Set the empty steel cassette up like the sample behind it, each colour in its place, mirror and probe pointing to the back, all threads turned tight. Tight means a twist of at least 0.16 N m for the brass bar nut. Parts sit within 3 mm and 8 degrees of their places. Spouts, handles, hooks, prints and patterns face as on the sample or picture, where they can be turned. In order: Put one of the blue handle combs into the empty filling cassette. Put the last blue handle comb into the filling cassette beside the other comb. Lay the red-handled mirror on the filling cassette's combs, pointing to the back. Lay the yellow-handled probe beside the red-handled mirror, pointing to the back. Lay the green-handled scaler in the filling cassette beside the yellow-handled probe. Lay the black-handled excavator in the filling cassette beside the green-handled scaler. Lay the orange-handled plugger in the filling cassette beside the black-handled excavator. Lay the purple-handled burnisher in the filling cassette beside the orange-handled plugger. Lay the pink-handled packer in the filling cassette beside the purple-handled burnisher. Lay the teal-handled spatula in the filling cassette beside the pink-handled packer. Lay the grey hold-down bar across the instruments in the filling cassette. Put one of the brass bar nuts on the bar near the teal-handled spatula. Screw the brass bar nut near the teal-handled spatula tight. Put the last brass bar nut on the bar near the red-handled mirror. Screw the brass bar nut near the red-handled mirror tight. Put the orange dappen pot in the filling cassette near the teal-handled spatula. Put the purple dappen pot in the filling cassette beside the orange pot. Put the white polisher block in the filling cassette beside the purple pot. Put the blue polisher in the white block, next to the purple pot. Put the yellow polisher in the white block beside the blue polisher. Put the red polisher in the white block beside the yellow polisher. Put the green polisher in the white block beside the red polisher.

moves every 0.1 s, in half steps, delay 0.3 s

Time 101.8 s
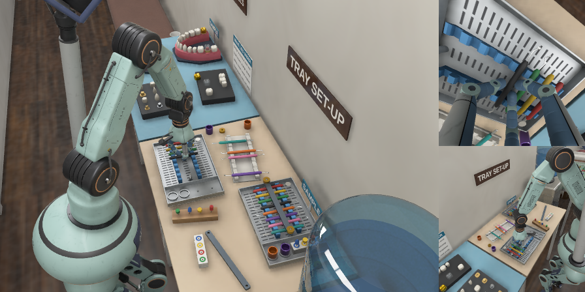C543 R458786552497600499472500596024t500474646i513509646m484509645e441648512

Ri498499500m510496501
Rm509496500
Rm501499500
Rm496500499
Rm491502499
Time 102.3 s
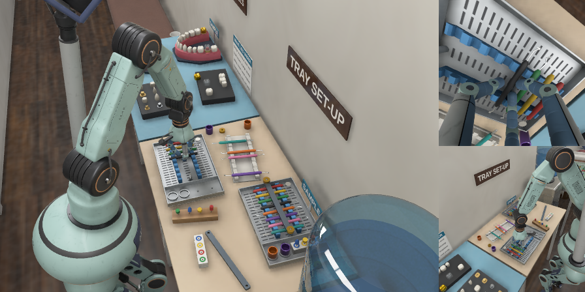C543 R458786552497600500472500596018t500478646i513508646m489508646e441648512

hold
Rm498501500
Ri500500501m502500501
R500498500
R502484501
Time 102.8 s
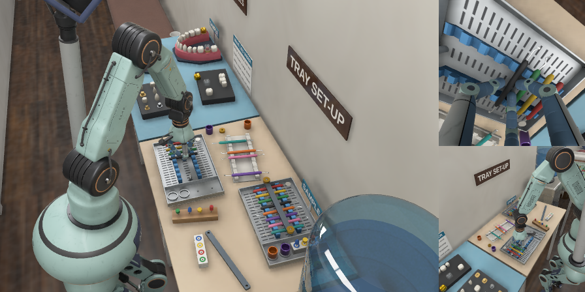C543 R458786552497600499472500596021t500478647i513508646m484508645e441648512

R510466501
R536454504500502500500t500499500
R567450507500506500500
R589460509500510500500
R605474512501510498500
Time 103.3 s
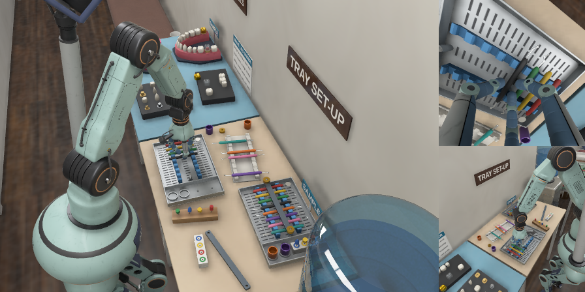C543 R460781552497600500472500596020t500478647i513508647m486508646e440645508

R609488513501510498500
R609496513499510498500
R609506513499510496500
R609514513501512496500
R597522509501510496500
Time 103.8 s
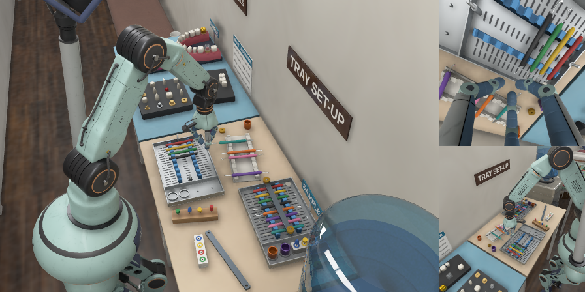C543 R486773555498600500480499598020t500477647i513508647m486508646e449650508

R581528509501508498500
R548530506
R522526504501502498500
R506514502
hold
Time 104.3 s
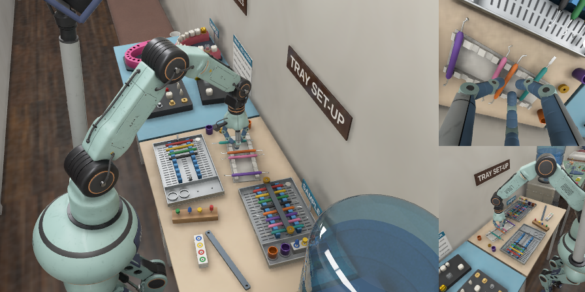C543 R511778558499600500489500599020t500477647i513508647m486508646e462662512

hold
R498500499
hold
hold
hold
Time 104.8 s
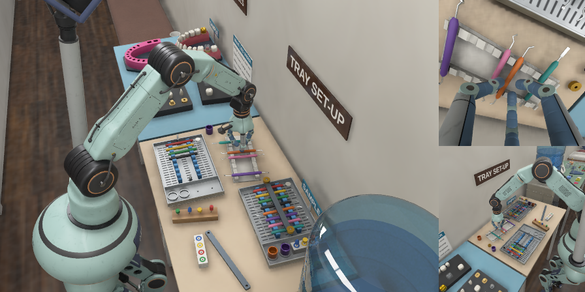C543 R513781559500600500489500599020t500477647i513508647m486508646e462663513

Rt500504500i503501500m498501500
hold
hold
hold
R502508499499502498500
R505514497
